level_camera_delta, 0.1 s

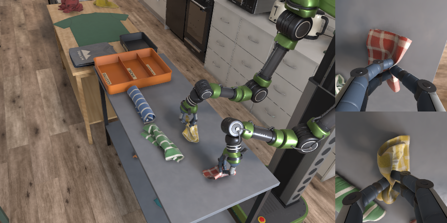R 167 997 1058, 10 100 -1, 100 -10 0, 0, tips 0 -10 145, 12 6 147, -12 6 148. L 310 997 760, -11 99 9, 38 12 -92, 0, tips 0 7 145, 12 -5 147, -12 -5 147. Base. Camera 1083, 4 65 76, 100 -5 0

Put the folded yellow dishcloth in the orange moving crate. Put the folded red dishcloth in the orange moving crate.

R507484500500499504500t500521489i500482491m500481489 L497483505494503501500t500477487i500518491m500517491 B500500500
